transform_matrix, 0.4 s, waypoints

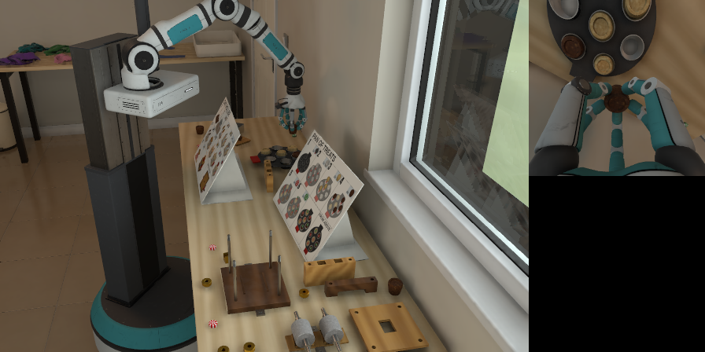R 463 477 972, 0 1 -100, -29 96 0, 36, tips 0 -26 146, 25 -8 146, 15 21 146, -15 21 146, -25 -8 146. Base. Camera 1236 -1414 1773, -39 80 -46, 90 43 0
matrix: -0.957 -0.289 0.002 0.463 -0.289 0.957 0.006 0.477 -0.003 0.005 -1.000 0.972; gripper: 0.036; thumb: 0.000 -0.026 0.146; index: 0.025 -0.008 0.146; middle: 0.015 0.021 0.146; ring: -0.015 0.021 0.146; little: -0.025 -0.008 0.146
base: 0.000 0.000 0.000

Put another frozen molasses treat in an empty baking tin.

matrix: -0.957 -0.290 0.000 0.486 -0.290 0.957 -0.001 0.381 0.000 -0.001 -1.000 0.975; gripper: 0.021; thumb: 0.000 -0.023 0.145; index: 0.022 -0.007 0.145; middle: 0.012 0.018 0.145; ring: -0.012 0.018 0.144; little: -0.020 -0.006 0.144
